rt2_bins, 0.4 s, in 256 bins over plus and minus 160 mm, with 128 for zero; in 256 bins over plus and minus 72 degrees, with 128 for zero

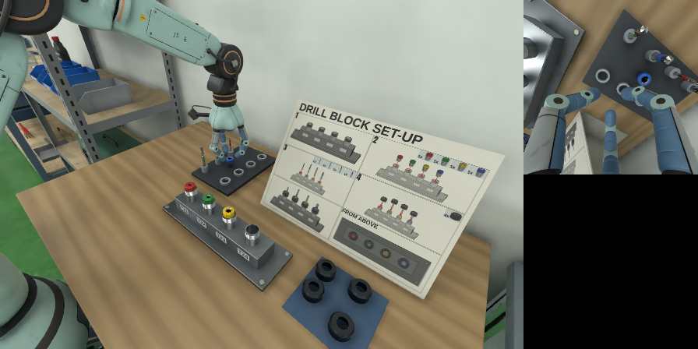R 513 -48 108, -2 0 -100, 100 10 -1, 36, tips 0 -26 146, 23 13 146, -22 12 146. Base. Camera 107 -513 481, 62 51 -59, 65 -76 1

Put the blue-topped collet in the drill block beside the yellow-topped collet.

0 161 163 109 128 128 130 190 128 128 128 128 128 128 128 128 128 128 128 128
